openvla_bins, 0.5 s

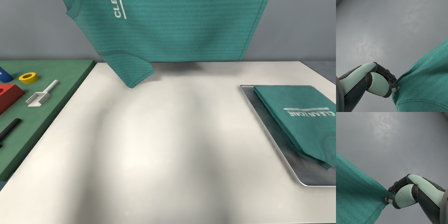R 309 -473 240, -1 -22 98, 0 -98 -22, 0, tips 15 35 103, 19 46 106, 5 44 104. L -311 -468 237, 0 -22 98, 0 98 22, 1, tips 15 -34 103, 19 -47 106, 5 -47 105. Base. Head 0 30. Camera 377, 0 -63 -77

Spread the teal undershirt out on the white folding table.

128 102 103 146 128 129 0 128 128 128 128 128 128 128 128 128 128 103 103 147 126 129 0 128 128 128 128 128 128 128 128 128 128 128 128 128 128
